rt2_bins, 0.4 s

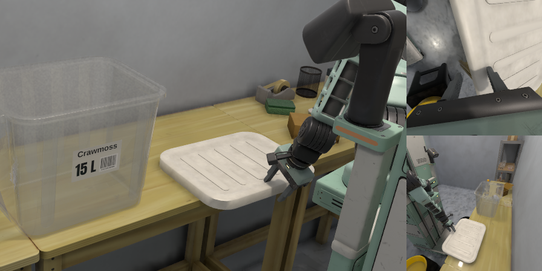R 565 -319 917, 42 -7 -90, 89 -14 43, 56. Camera -140 855 1684, 58 -69 -43, -73 -68 12

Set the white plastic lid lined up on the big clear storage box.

0 131 127 128 119 74 129 106
